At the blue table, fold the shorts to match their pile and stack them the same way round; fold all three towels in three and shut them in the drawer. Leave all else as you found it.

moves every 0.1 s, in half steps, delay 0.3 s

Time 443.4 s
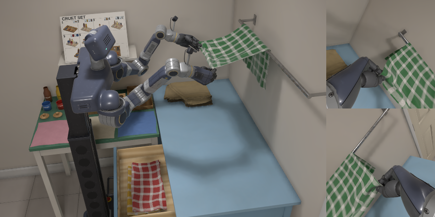C535 R549700621554529579574528439000t516542625i522549625m505546625r487547622l472549609e455735626 L538701698574529439446472421000t518453624i522444627m504458622r487453621l472451609e447744725

R480470475 L479470477e506476503
R490486486 L490486486
hold
R498500498
hold
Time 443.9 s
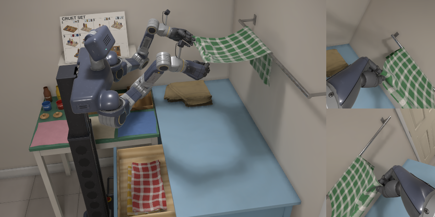C535 R540688612555528579574528439000t516542625i522549625m505546625r487547622l472549609e457725627 L529689690574528439445473421000t518453624i522444627m504458622r487453621l472451609e449735727

L496496497
R497498495
hold
hold
hold
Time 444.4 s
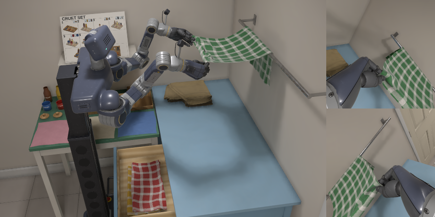C535 R540688612555528579574528439000t516542625i522549625m505546625r487547622l472549609e457725627 L529688690574528439445473421000t518453624i522444627m504458622r487453621l472451609e449734727

B497498500
B489491500
B477481501
R488494486502500498500 B467472502
B460467502
B457465501
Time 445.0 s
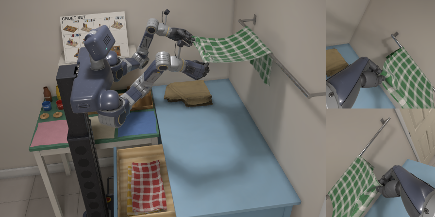C535 R539689611554529579574528439000t516542625i522549625m505546625r487547622l472549609e455725625 L528689689574528439445472421000t518453624i522444627m504458622r487453621l472451609e447734725

B458465501
B463469502
B471476502
B482486501
B493495500
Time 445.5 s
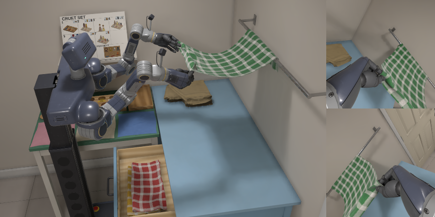C535 R518687589554527579575528439000t516542625i522549625m505546625r487547622l472549609e437725605 L507687667575527439445473421000t518453624i522444627m504458622r487453621l472451609e428734705

hold
hold
hold
hold
hold
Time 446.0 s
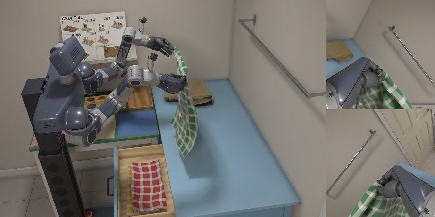C535 R511688582554528580575528440000t516542625i522549625m505546625r487547622l472549609e429725597 L500688660575528440446473420000t518453624i522444627m504458622r487453621l472451609e420734697

hold
hold
hold
hold
hold
